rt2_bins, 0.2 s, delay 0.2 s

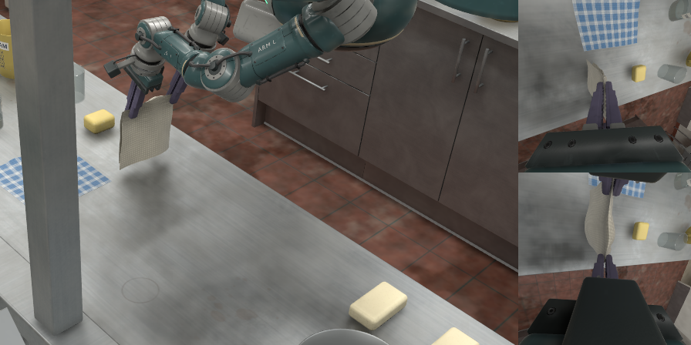R 316 -142 159, 33 -15 -93, 65 -68 34, 3. L 398 -63 161, 22 -26 -94, 65 -68 34, 4. Camera 226 1473 1077, -6 -82 -56, -100 1 9

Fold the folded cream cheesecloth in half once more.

0 128 128 128 128 128 128 241 128 128 128 128 128 128 255
